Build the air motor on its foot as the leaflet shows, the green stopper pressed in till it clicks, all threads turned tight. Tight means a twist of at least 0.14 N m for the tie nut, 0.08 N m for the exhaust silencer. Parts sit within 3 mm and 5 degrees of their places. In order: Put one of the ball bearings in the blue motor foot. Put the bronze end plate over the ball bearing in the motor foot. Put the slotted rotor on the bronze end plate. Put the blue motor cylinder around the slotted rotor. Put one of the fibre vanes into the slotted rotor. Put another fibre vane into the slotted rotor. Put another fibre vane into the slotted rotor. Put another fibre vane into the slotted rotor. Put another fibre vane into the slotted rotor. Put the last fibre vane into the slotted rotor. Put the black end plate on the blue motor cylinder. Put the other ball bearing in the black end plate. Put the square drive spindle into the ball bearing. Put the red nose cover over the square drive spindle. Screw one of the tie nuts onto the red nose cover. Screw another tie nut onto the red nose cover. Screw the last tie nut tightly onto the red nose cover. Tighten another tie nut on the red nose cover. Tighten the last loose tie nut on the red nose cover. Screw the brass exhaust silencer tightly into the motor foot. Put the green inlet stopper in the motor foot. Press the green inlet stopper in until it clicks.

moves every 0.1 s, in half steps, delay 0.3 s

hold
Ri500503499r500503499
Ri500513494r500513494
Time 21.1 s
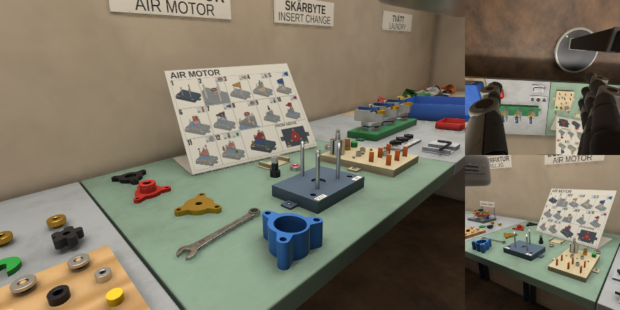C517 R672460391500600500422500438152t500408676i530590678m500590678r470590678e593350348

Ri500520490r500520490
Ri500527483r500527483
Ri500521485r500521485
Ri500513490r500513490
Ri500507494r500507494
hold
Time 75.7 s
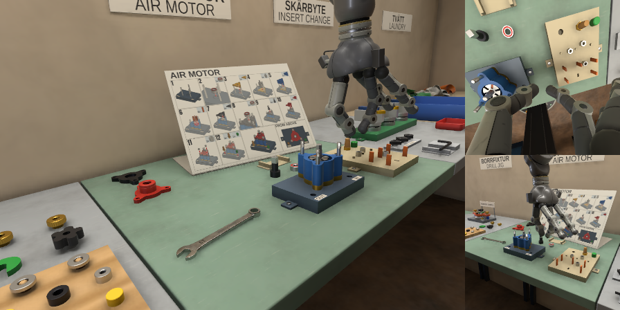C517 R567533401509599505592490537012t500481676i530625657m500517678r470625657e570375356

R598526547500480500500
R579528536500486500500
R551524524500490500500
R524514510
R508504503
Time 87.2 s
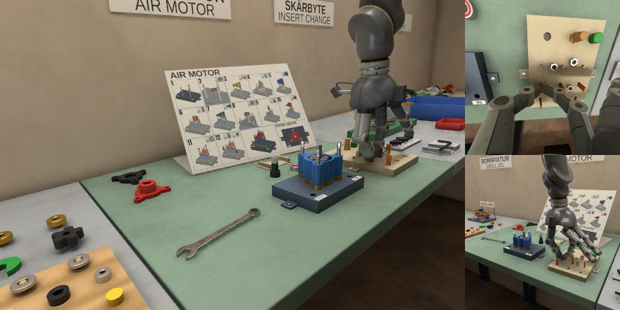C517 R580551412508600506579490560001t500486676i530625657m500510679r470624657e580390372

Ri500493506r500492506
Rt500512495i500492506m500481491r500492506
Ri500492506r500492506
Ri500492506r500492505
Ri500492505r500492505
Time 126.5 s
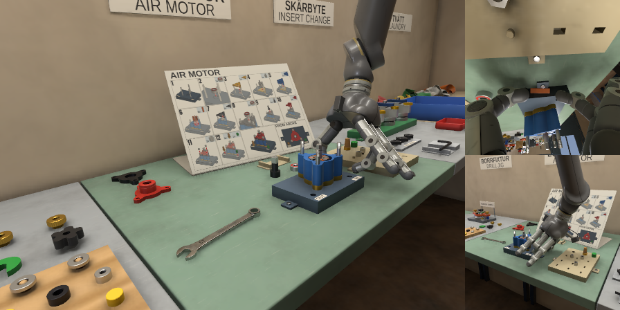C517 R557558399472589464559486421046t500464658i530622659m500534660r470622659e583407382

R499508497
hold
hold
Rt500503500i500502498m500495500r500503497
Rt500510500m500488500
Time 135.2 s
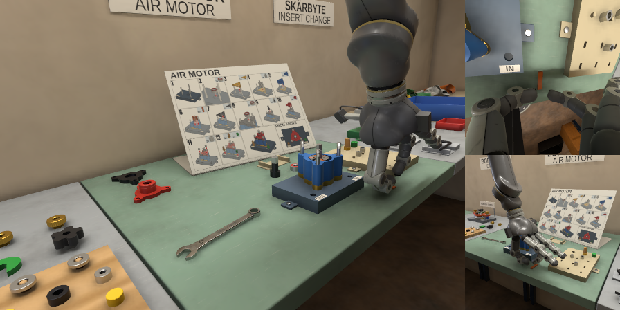C517 R577558383527594521575466557017t500479658i530622660m500519660r470624657e531401347

Rt500495503
hold
Rt500502503i500503497m500496500
R502508501t500504502m500495500
R504504501t500504502m500495500
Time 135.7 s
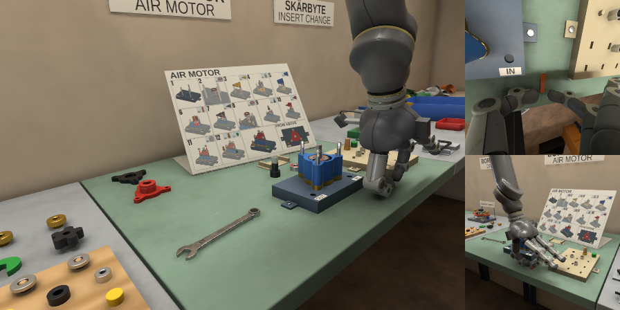C517 R577560382525595520575468558014t500481656i530622660m500519660r470624657e533401349

R504502501t500504501m500495500
R502500501t500503501m500495500
R502500501t500503501m500495500
Rt500504500m500495500
Rt500504500m500496500
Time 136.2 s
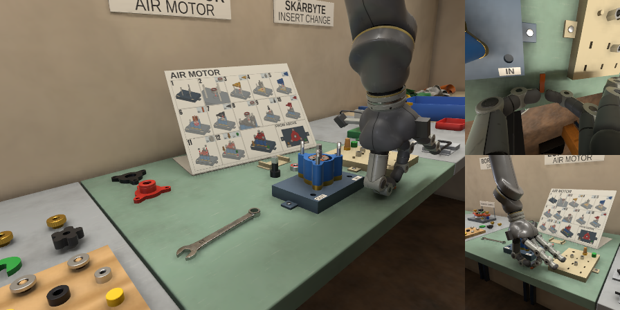C517 R577560382526595520575467557005t500485657i530621660m500514660r470624657e532402349

Rt500501499i500503497m500498499r500499501
Rt500502499i500501499m500496498r500495504
Ri500499501r500493506
Rt500502499i500499501r500493506
Ri500499501r500493505
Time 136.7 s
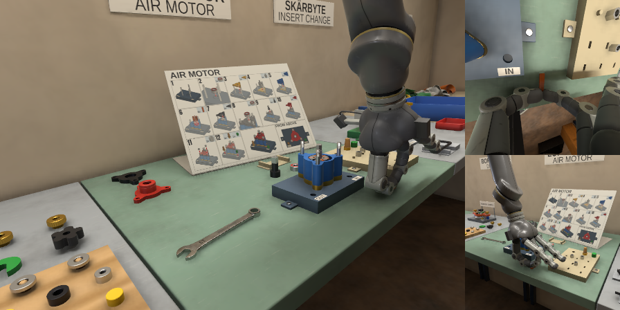C517 R577560383527594521575466557000t500489658i530621661m500509661r470624657e531402347

Ri500498501r500494505
R500494500r500495503
R500488500i500499501
R500486500i500495503
R500484500i500496503r500499500
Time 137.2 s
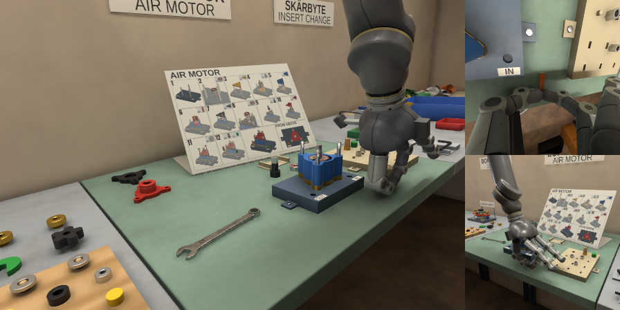C517 R577560383527594521575466557000t500489658i530617663m500508660r470614665e530403347

R500478500i500498501
R503472499t500501499i500498501m500497498
R500470500
R500472500
R500482500
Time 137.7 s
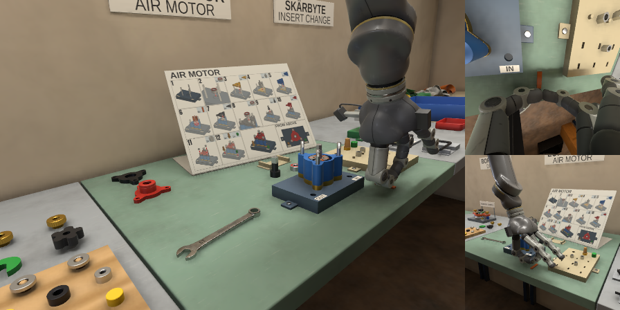C517 R577556383527594521575466557000t500489658i530613666m500508660r470610667e532398345

Rt500501499
Rm500498499
hold
hold
R502508501495506509500t500501499r500501500
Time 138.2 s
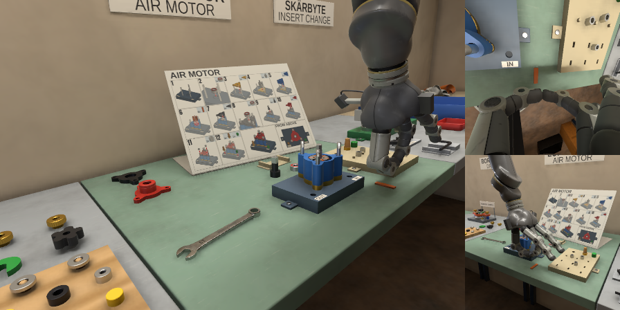C517 R577550382527594521575466557000t500488658i530611667m500508660r470610667e534392343

R504514501490512518500t500499499i500503498m500501499r500504498
R505516504488516521500t500495500i500509493m500505500r500508495
R503516503488516523500t500492500i500512491m500509500r500511492
R501516503488514523500t500490500i500510492m500512500r500510492
R503516503486514521500t500492500i500506495
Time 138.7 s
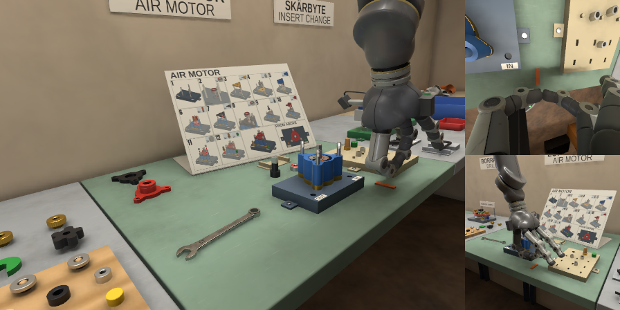C517 R577552383521597515580474554000t500487657i530612666m500509660r470613666e542391351

R503516503486516521500m500505500
R502512501490512516500t500499500m500501500
R502504501495504507500
hold
hold
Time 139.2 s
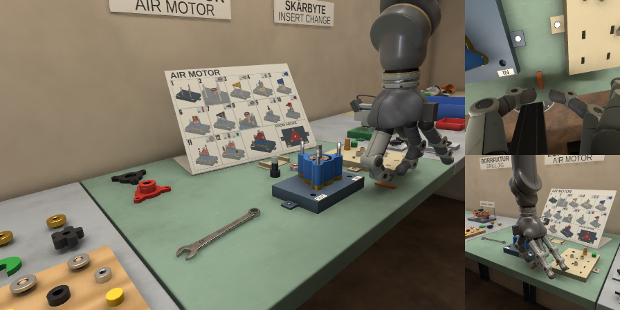C517 R578557383504600502590496543021t500477657i530624657m500521660r470624657e572389369

R500500500
hold
hold
R498506499
R500516500
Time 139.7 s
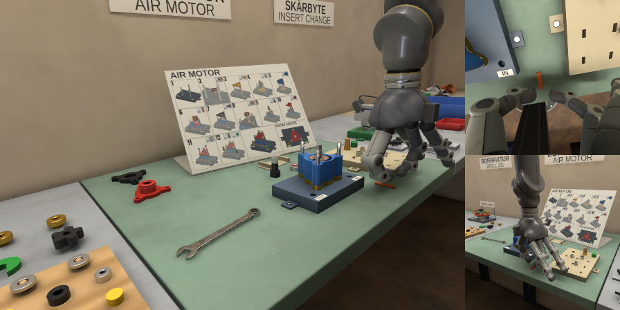C517 R578557383502600501590498543020t500477657i530624657m500521660r470624657e577389371

R500520500
R500520500
R500516500
R500512500
hold
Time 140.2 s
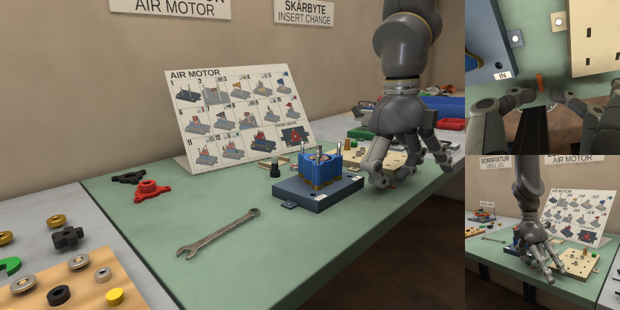C517 R577560383502600501590498543020t500478657i530624657m500521660r470624657e576392372

hold
hold
R501502498t500499501
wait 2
R500502500t500503501m500496500
Rt500504501
Rt500504501m500495501
Rt500503500m500495500
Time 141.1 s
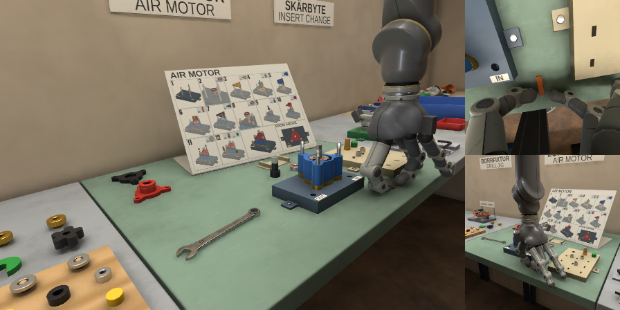C517 R577562383502600501590498543020t500478657i530624657m500521660r470624657e576395374

Rt500503500m500495500
Rt500503501m500495500
Rt500503501m500495500
Rt500503500m500495500
Rt500499500m500499500
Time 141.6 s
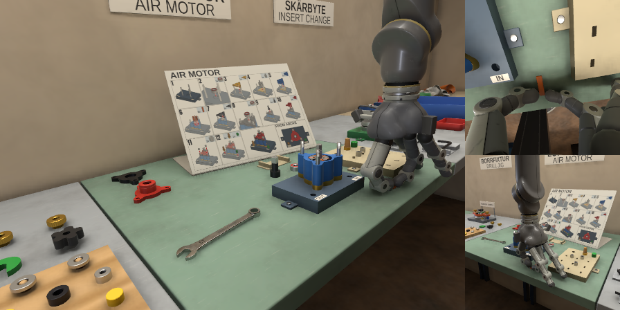C517 R577562383502600501590498543008t500482657i530624657m500514660r470624657e576395374

Rt500501499i500499501m500497498r500499501
Rt500502498i500495505m500496497r500494505
Rt500502499i500493506r500493506
Rt500503499i500492506m500496498r500492506
Ri500494505m500495498r500492506
